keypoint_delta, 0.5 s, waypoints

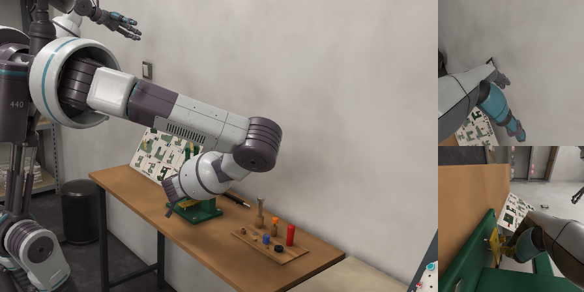R -66 758 1613, 60 51 62, -65 -15 75, 0, tips 22 47 153, 25 66 155, 9 56 78. L -364 193 2081, 96 27 -9, 4 -44 -90, 119, tips 21 14 152, 30 -130 154, 6 -130 154. Base. Camera 837, 2 33 94, 100 -5 0

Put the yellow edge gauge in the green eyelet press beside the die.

R501521500501500501501500501t501515495i502485494m500500500 L500499499t500500500m500500500 B500500500
